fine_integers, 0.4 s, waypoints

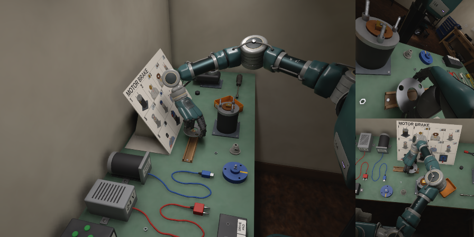R 552 -181 56, -1 -1 -100, -83 55 0, 80, tips 15 0 125, 24 95 126, 6 94 125, -10 41 57, -21 41 52. Base. Camera 387 577 682, 23 -77 -59, -96 -26 -4
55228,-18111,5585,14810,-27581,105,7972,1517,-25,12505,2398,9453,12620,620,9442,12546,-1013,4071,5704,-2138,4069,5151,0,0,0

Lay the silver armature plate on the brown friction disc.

54462,-18731,14453,14810,-27577,101,6490,1519,1269,12586,2354,8881,12699,623,8657,12538,-1029,4185,5636,-2141,4174,5043,2,21,0
